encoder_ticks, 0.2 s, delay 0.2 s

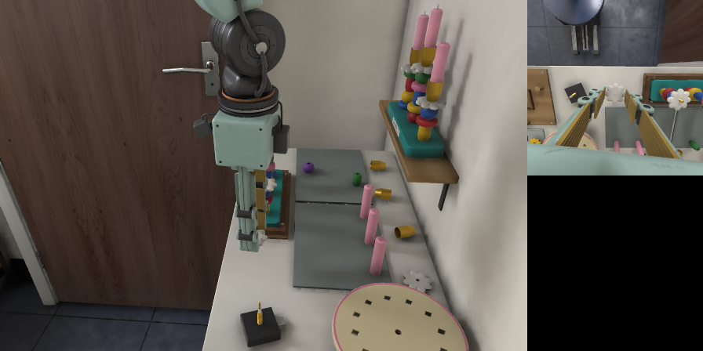R joints -28 42 115 0 23 35, 642 324 110, 1 0 -100, 13 99 1, 50. Torso joints 158. Base. Camera 711 -254 599, -7 84 -54, 100 8 -1
1730,2522,3360,2049,2306,2450,50,158,0,0,2048

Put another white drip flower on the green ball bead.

1666,2511,3276,2049,2406,2514,44,158,0,0,2048
